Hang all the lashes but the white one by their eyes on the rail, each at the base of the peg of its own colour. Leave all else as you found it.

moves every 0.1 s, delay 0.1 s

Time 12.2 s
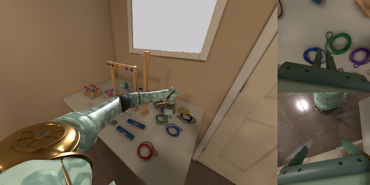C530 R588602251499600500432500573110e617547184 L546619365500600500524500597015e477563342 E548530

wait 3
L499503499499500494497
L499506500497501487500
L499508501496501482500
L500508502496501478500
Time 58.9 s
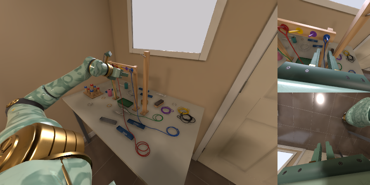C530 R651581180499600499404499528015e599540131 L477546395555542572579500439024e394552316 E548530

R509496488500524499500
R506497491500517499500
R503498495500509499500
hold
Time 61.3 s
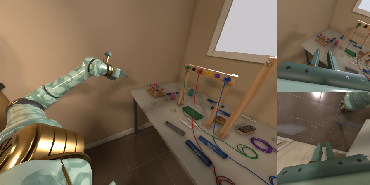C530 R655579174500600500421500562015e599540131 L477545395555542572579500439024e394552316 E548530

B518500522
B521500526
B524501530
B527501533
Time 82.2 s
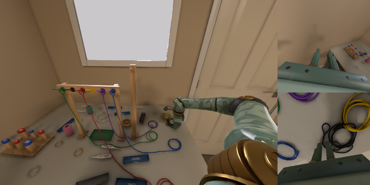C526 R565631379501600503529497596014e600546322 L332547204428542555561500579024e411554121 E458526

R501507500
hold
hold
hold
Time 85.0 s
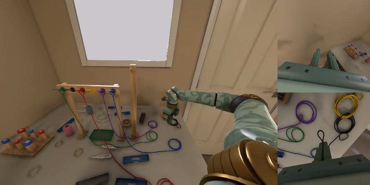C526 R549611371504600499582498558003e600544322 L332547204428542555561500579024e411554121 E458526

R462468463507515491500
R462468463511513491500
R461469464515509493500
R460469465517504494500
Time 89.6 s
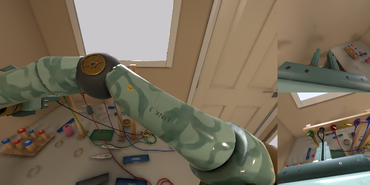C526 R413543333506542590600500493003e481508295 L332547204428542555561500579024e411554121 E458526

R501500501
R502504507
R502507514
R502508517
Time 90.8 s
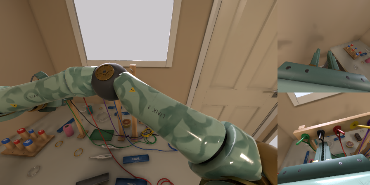C526 R415552349507542590600500493003e483515304 L332547204428542555561500579024e411554121 E458526

hold
hold
hold
hold
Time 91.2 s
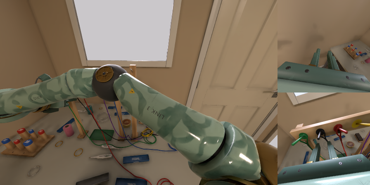C526 R415553350507542590600500493024e482515304 L332547204428542555561500579024e411554121 E458526

hold
hold
hold
R500499499
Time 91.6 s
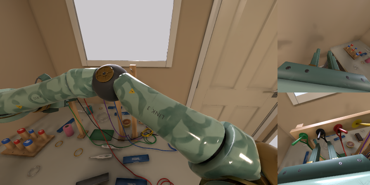C526 R415553350507542590600500493024e482515304 L332547204428542555561500579024e411554121 E458526

hold
hold
hold
hold
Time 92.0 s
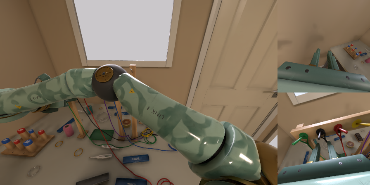C526 R415553350507542590600500493024e482515304 L332547204428542555561500579024e411554121 E458526

hold
hold
hold
hold
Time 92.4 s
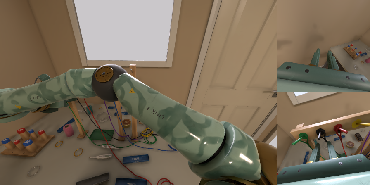C526 R415553349507542590600500493024e482515304 L332547204428542555561500579024e411554121 E458526

hold
hold
hold
R501498498
R501493486
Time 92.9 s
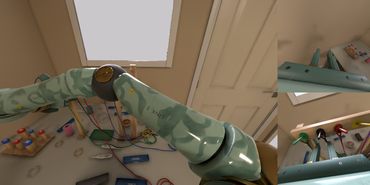C526 R415553349507542590600500493024e482515304 L332547204428542555561500579024e411554121 E458526

R504489473498500500490
R521499471493499498500
R542511479487499497500
R558519490484498497500
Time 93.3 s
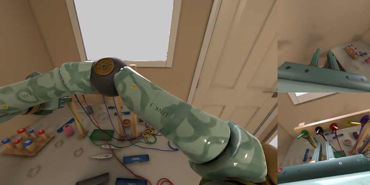C526 R420552340506548588600498494014e489507307 L332548205428542555561500579024e411554122 E458526

R564521496483498498500
R565521497484498500500
R564521498484497502500
R564521499485498504500
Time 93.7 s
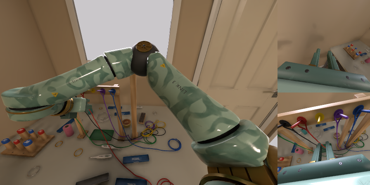C526 R446560338503566575600496499014e512503326 L332547204428542555561500579024e411554121 E458526

R564521500485499505500
R563522500484500507500
R563523501484502508500
R562526503483505509500
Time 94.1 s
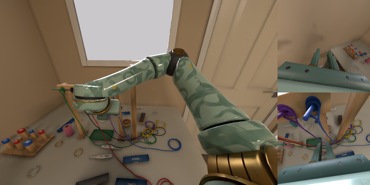C526 R472569338495580559600505502014e543512339 L332547204428542555561500579024e411554121 E458526

R560527506481507510500
R558529511480509511500
R556530515480511510500
R552531520481511510500
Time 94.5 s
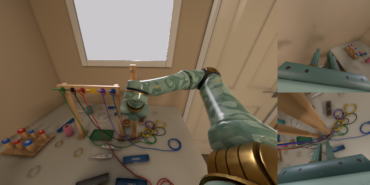C526 R494578341488591540598517491014e571526338 L332547204428542555561500579024e411554121 E458526

R547531527483512509500
R541531535484515506500
R535532541484517502500
R529533546485517499500
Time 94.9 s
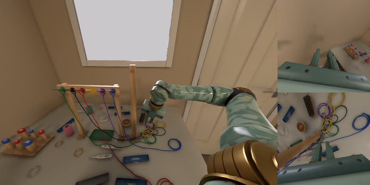C526 R515593355481597515590523464014e595542326 L332547204428542555561500579024e411554121 E458526

R524534549487516496500
R521534550490515494500
R519534550493514492500
R518532548497512492500e467499521
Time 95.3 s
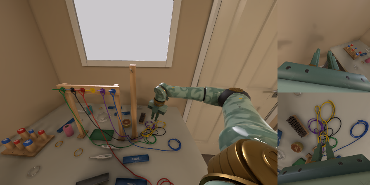C526 R525608376488599500580510441014e587541333 L332547204428542555561500579024e411554121 E458526

R515530543499510492500e465500519
R512524535501507493500e469503515
R508518526502505495500e475503511
R504510514e487504506
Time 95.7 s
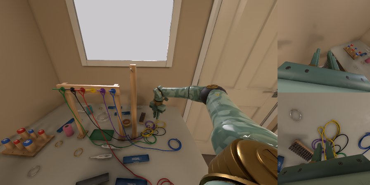C526 R531620392498600499572500431014e574542339 L332547205428542555561500579024e411554121 E458526

R500503505
R499500500501500499500
hold
hold
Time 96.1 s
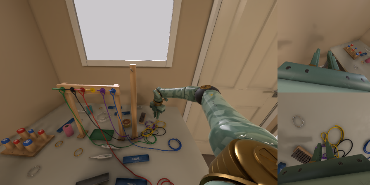C526 R532621395500600500571500430014e573542339 L332547204428542555561500579024e411554121 E458526

hold
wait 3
R499500500
hold
hold
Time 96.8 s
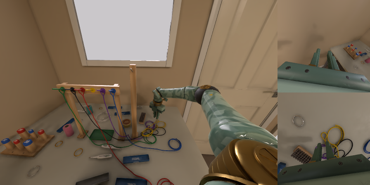C526 R532622395500600500571500430014e573543339 L332547204428542555561500579024e411554121 E458526

hold
R490491490499504502500
R480485481499506503500
R479495479500504501500
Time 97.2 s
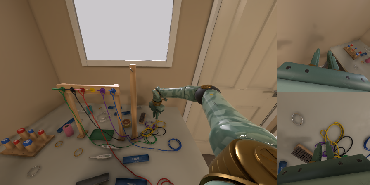C526 R527619391498600500568501427014e574541339 L332547204428542555561500579024e411554121 E458526

R485509482500500498500
R492511489
R497505496
R500500499
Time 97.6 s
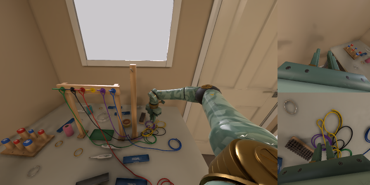C526 R523622386500600500568500427014e574542339 L332547204428542555561500579024e411554121 E458526

hold
hold
hold
R503502502496500504497
R506505504491501509500
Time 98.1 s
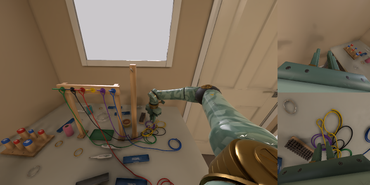C526 R523622386499600499568500427014e574542339 L332547204428542555561500579024e411554121 E458526

R508509506487501513500
R509510507485500515500
R509509508484500515500
R509507507486501514500
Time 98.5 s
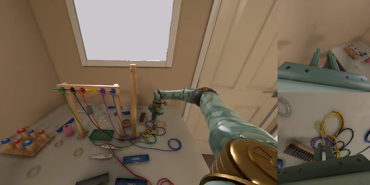C526 R527625389481596479568498426011e568548341 L332547204428542555561500579024e411554121 E458526

R506507505491501510500
R504508503495500506500
R502508501
R501508501
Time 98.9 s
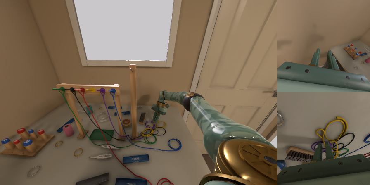C526 R529629391468589467567497426011e560555342 L332547204428542555561500579024e411554121 E458526

R500507501
R500507500500500500500
hold
R500504500
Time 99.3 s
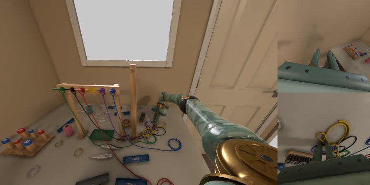C526 R529631391468589467568497426011e558557342 L332547204428542555561500579024e411554121 E458526

hold
hold
hold
R501502500502500501500
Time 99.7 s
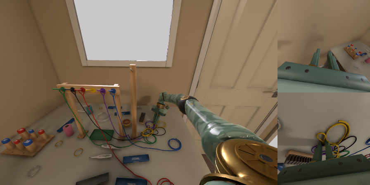C526 R529631391468589467567497426011e558557342 L332547204428542555561500579024e411554121 E458526

R500501499503500502489
hold
R500501500
hold
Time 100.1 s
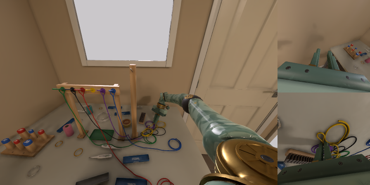C526 R529631391467589469567499426003e561555342 L332547204428542555561500579024e411554121 E458526

R500500500
R499489499
R498477497
R498472496
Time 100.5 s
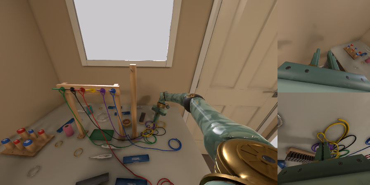C526 R528626390467589470567500426003e565552341 L332547204428542555561500579024e411554121 E458526

R498476496
R499487498
hold
hold
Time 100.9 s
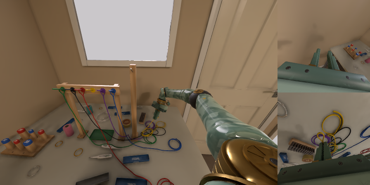C526 R528620389467589469567500426003e568548341 L332547204428542555561500579024e411554121 E458526

hold
R496488486500495501500
R492476472500490501500
R490467459502486501500
